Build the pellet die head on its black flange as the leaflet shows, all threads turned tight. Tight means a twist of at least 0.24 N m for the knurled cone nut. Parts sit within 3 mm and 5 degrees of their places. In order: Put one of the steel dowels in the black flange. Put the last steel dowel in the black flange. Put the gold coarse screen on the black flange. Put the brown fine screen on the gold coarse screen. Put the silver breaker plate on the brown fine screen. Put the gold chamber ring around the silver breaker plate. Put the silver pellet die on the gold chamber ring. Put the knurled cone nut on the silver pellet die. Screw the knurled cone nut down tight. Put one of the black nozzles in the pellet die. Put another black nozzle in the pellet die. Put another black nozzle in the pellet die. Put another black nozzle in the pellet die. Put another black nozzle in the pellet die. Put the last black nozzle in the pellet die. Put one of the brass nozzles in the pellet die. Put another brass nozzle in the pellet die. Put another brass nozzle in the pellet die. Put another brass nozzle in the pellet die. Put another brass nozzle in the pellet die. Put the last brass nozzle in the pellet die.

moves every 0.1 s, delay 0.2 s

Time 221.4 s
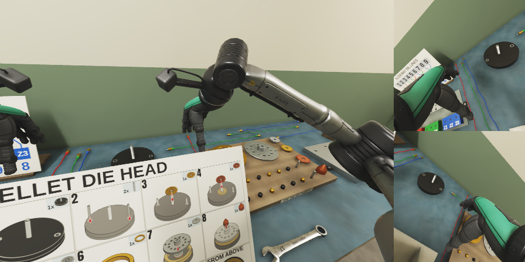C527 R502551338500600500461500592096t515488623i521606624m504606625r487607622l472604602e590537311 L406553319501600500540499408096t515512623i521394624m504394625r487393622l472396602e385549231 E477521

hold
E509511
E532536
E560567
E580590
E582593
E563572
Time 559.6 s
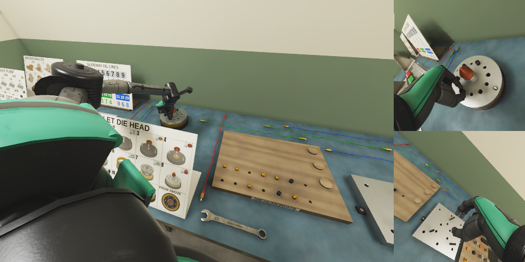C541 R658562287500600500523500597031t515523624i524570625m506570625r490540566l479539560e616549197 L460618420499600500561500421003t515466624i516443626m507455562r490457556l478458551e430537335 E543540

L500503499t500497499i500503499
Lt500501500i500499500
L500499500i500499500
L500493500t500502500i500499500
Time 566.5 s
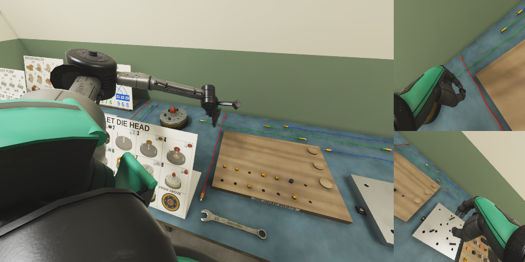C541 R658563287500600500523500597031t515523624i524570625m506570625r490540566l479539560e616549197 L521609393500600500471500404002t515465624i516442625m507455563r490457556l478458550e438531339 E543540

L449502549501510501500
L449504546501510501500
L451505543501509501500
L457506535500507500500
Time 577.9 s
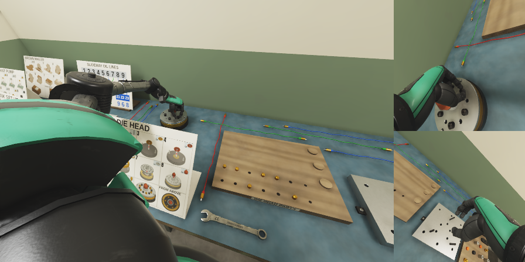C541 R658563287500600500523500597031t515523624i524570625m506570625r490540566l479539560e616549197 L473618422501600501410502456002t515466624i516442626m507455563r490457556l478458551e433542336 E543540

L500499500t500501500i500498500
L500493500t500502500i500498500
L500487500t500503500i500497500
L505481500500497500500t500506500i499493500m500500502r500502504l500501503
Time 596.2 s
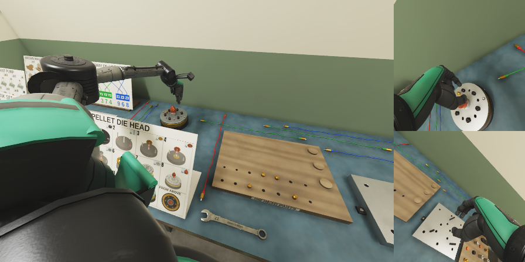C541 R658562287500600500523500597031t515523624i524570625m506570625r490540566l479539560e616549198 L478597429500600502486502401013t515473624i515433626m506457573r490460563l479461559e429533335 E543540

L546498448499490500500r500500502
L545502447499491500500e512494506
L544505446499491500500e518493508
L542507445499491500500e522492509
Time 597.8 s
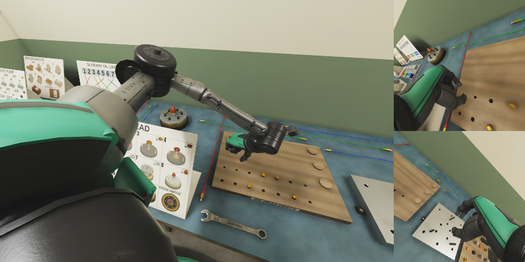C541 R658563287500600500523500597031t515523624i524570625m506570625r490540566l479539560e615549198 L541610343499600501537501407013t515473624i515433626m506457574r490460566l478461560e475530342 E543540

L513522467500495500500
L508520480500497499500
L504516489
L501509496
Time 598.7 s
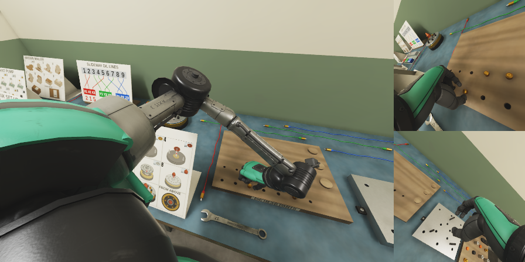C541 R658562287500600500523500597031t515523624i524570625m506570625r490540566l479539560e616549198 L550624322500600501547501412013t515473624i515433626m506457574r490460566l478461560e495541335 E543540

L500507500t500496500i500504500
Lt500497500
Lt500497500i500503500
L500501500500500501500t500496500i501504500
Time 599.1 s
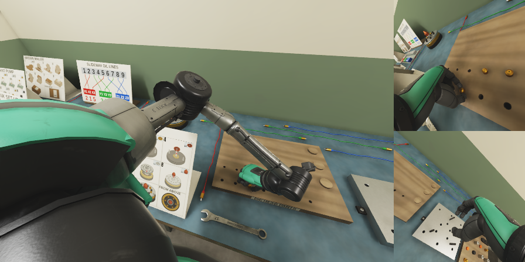C541 R658562287500600500523500597031t515523624i524570625m506570625r490540566l479539560e615549198 L550629322500600501547501412006t515469624i516439625m506457574r490460566l478461560e495544335 E543540

Lt500496500i500499500
Lt500498499i500502499
Lt501494498i501506498m500500499r500499498l501500498
L499500500t501491497i502511497m500500497r500500497l501500497
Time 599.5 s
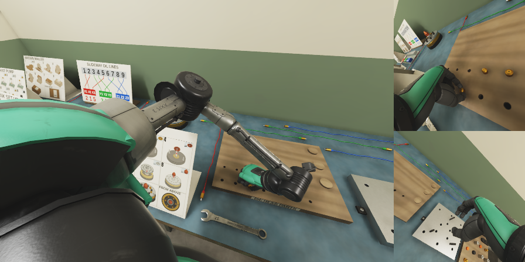C541 R658562287500600500523500597031t515523624i524570625m506570625r490540566l479539560e616549198 L550628322499600501547501412003t515467625i516440626m506457574r490460566l478461560e496544335 E543540

L499495500t501490497i502511497r500500497
L500488501m500500497r500500497l501500497e498491502
L500479507t501490497m500500497r500500497e495485504
L500473516m500500497r500500497l501500498
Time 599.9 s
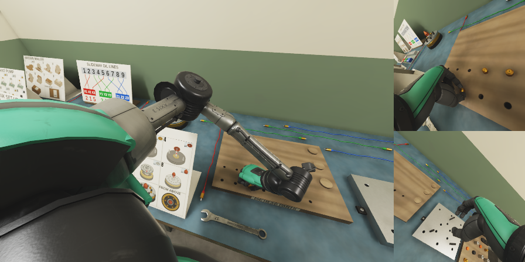C541 R658562287500600500523500597031t515523624i524570625m506570625r490540566l479539560e616549198 L550628322499600501547501412001t516466624i516441625m506457571r490460563l479461557e496544335 E543540

L498471531500501500500m500500497r500500497l500500498
L496472546
L492474557500502500500m500500497r500499497l500500498
L489476561500503500500e466483510
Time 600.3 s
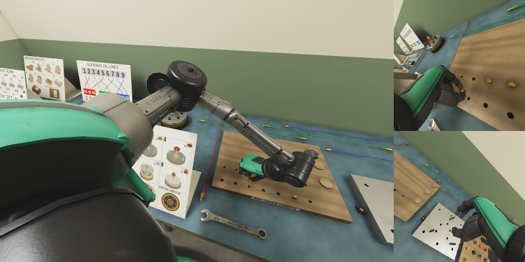C541 R658562287500600500523500597031t515523624i524570625m506570625r490540566l479539560e615549198 L550618329499600501546501411001t516466624i516441625m506457568r490460560l479461554e491537337 E543540

L484477561500503500500m500500497l500499498e466484508
L480479560501503500500e466486506
L476482560501503500500m500499498r499499499l500499499e464489505
L472483559501504500500e464492503
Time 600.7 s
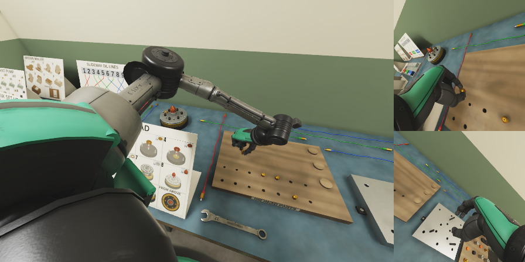C541 R658562287500600500523500597031t515523624i524570625m506570625r490540566l479539560e615549197 L545608352499600500543500410001t516466624i516441625m507457565r490459557l479461552e478530341 E543540

L468484557500505500500e461494501
L465484555501505500500r500498499l500499500
L460487552501506500500
L457489550501506500500
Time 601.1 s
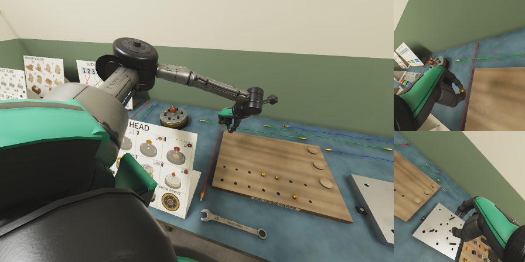C541 R658562287500600500523500597031t515523624i524570625m506570625r490540566l479539560e615549198 L536602373499600500539500408002t516466624i516441625m507456563r490459557l479460551e463527343 E543540

L453490547500507500500e460501493
L451492544500508500500e463502492
L447494540501509500500e461504489
L444497537501509500500e461507487
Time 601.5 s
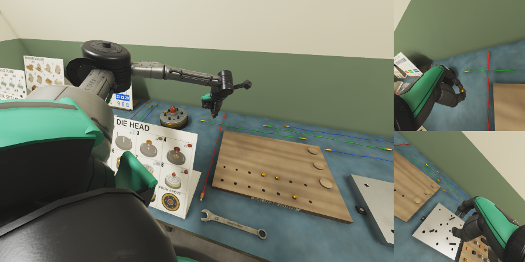C541 R658562287500600500523500597031t515523624i524570625m506570625r490540566l479539560e616549198 L519597395500600500531500405002t516466624i516441625m507456563r490457556l478459551e447527341 E543540

L441500533501509500500
L440502529501510500500
L438508524500511500500
L438512521500511500500
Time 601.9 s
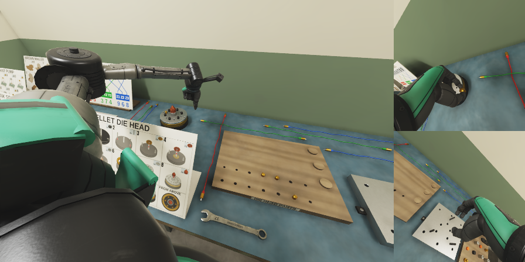C541 R658563287500600500523500597031t515523624i524570625m506570625r490540566l479539560e616549198 L494595412500600501517501402002t516466624i516441625m507456563r490457556l478459551e432530336 E543540

L441519516500510500500
L446525511501510500500
L458529507501508500500
L471529504500505500500
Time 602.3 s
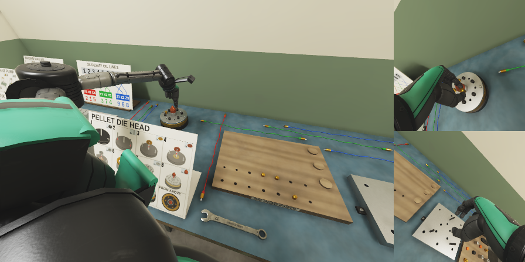C541 R658563287500600500523500597031t515523624i524570625m506570625r490540566l479539560e616549198 L469600421500600501502501400002t516466624i516441625m507456563r490457556l478459551e420535329 E543540

L485525501
L494518500500501500500
L499510499
hold
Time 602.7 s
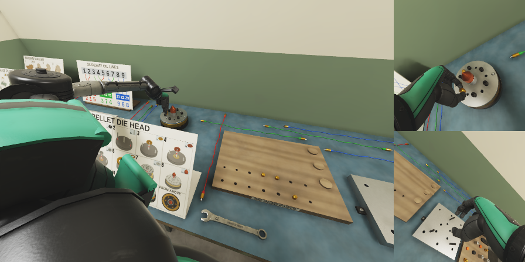C541 R658562287500600500523500597031t515523624i524570625m506570625r490540566l479539560e616549198 L456612423500600501494501400002t516466624i516441625m507456563r490457556l478459551e417537327 E543540

hold
L500499500
hold
L499502501
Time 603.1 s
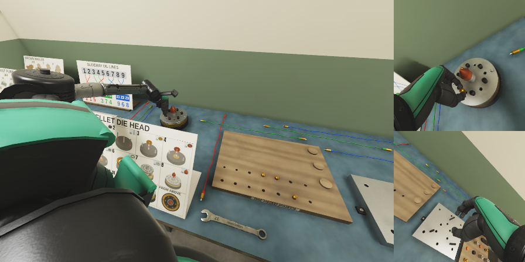C541 R658563287500600500523500597031t515523624i524570625m506570625r490540566l479539560e616549198 L456615423500600501494501400002t516466624i516441625m507456563r490457556l478459551e417537327 E543540

L498505500500499500500
L498508500
L499509500
Lt502490497m500499500
hold
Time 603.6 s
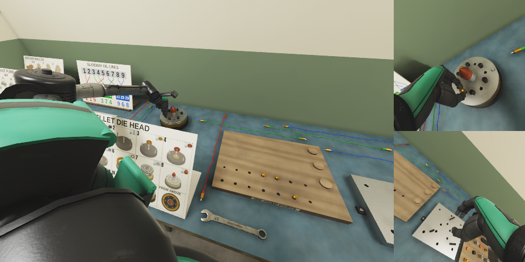C541 R658563287500600500523500597031t515523624i524570625m506570625r490540566l479539560e616549198 L455616423500600501495501400002t516466624i516441625m507456563r490457556l478459551e418537327 E543540

L500500500
hold
hold
L500501500
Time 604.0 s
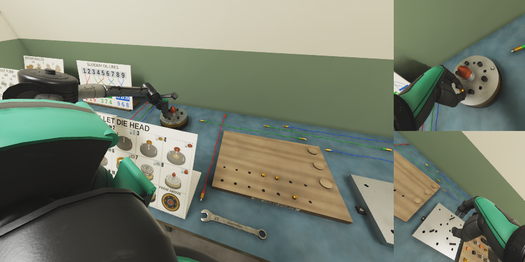C541 R658563287500600500523500597031t515523624i524570625m506570625r490540566l479539560e616549198 L455618423500600501495501400002t516466624i516441625m507455563r490457556l478459551e418537328 E543540

L500502500
hold
hold
hold
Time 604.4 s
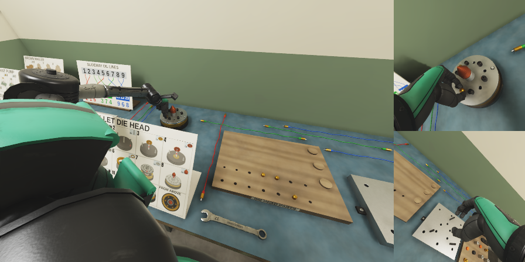C541 R658563287500600500523500597031t515523624i524570625m506570625r490540566l479539560e616549198 L455618423500600501495501400002t516466624i516441625m507455563r490457556l478459551e419537328 E543540

L500500499t501495499i501505499
L500501499t500501500i500501500
L500501500i500499500
L500499500t500502500i500499500
L500493500t500502500i500498500
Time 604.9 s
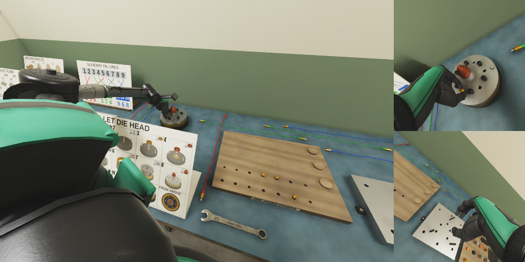C541 R658563287500600500523500597031t515523624i524570625m506570625r490540566l479539560e616549198 L455619423500600501495501400003t516466624i516440626m507455563r490457556l478459551e419538328 E543540

L500486500t500503500i499497500
L501478500t500504500i499495500m500502503r500502503l500501502
L505472499t499503500m500501504r500503504l501502505
L517468497t499502500m500501507r500502506
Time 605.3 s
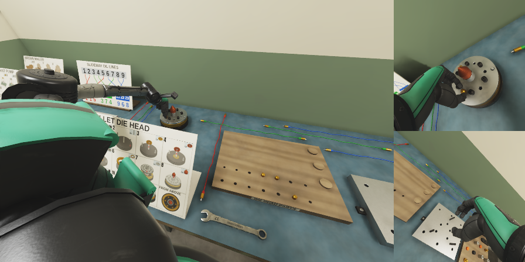C541 R658563287500600500523500597031t515523624i524570625m506570625r490540566l479539560e616549198 L455617423500600501495501400006t516468624i516439626m507455563r490457556l478459551e418537327 E543540

L529466494
L545469489t500501500m500500502l500500502
L555476484t500501500m500500502r500500502l500500502
L561485480m500500502r500500502
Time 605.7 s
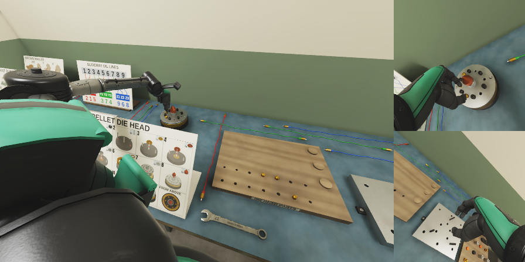C541 R658562287500600500523500597031t515523624i524570625m506570625r490540566l479539560e616549198 L459606423501600501495501400011t515472624i516434626m507456569r490460561l479461556e416536326 E543540

L561492476r500500502l500500502
Re500500500 L560498473m500500502r500500502e523491515
L559501470m499500502r500500502
L558503468l501500501
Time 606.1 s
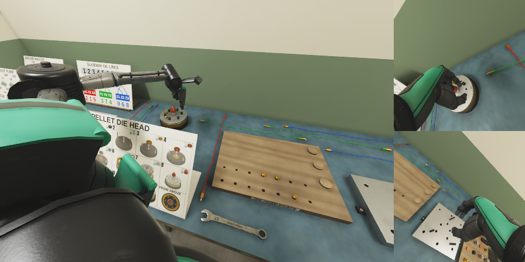C541 R658563287500600500523500597031t515523624i524570625m506570625r490540566l479539560e615549198 L481597416500600501495501400012t515473624i516434626m507456571r490460564l478461558e422534331 E543540

L556507465m500500501
L555508463m500500501
L553509461499499500500e536494514
L551511459
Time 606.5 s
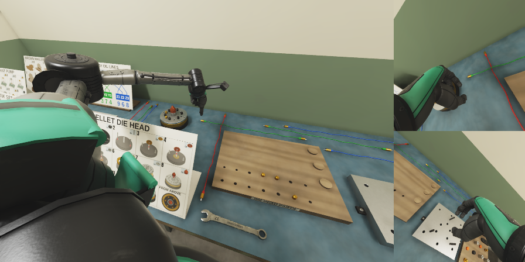C541 R658563287500600500523500597031t515523624i524570625m506570625r490540566l479539560e616549198 L508599402500600501495501400012t515473624i516434626m506457573r490460566l479461560e433532337 E543540

L549512457
L546514455
L545514454e544501506
Re500499499 L543516453
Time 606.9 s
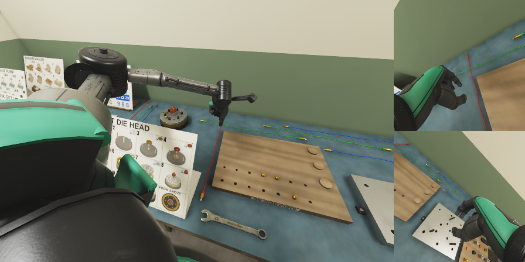C541 R658563287500600500523500597031t515523624i524570625m506570625r490540566l479539560e615549198 L529603385500600500496500400012t515473624i516434626m506457574r490460566l479461560e448531341 E543540

L541517451e546505500
L539515449e545509497
L535521447e544514495
L532521448e544515492
